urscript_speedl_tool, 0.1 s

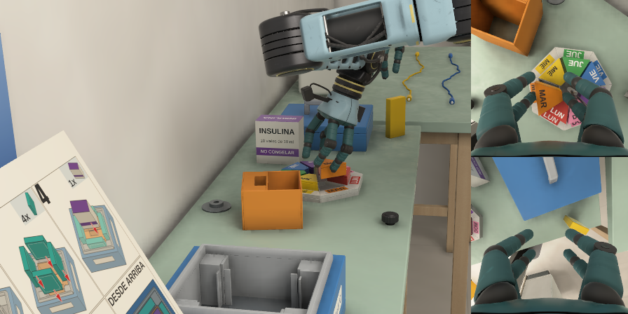R 327 363 1801, -3 100 3, 54 -1 84, 46, tips 19 -31 131, 19 31 131, -19 31 131, -19 -31 131. L 147 470 1477, -38 92 -11, -30 -1 95, 41, tips 19 28 131, 19 -29 131, -19 -29 131, -19 29 131. Base. Camera 545, -1 30 95, 100 4 0

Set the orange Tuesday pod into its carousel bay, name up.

speedl(in_tool([0.000, 0.000, 0.000, 0.00, 0.00, 0.00]), a=5) # right
rq_move(149) # right
set_thumb([0.000, 0.000, 0.000]) # right
set_index([0.000, 0.000, 0.000]) # right
set_middle([0.000, 0.000, 0.000]) # right
set_ring([0.000, 0.000, 0.000]) # right
speedl(in_tool([-0.015, 0.004, 0.039, 0.00, 0.00, 0.00]), a=5) # left
rq_move(162) # left
set_thumb([0.000, 0.000, 0.000]) # left
set_index([0.000, 0.000, 0.000]) # left
set_middle([0.000, 0.000, 0.000]) # left
set_ring([0.000, 0.000, 0.000]) # left
set_base([0.000, 0.000, 0.00])
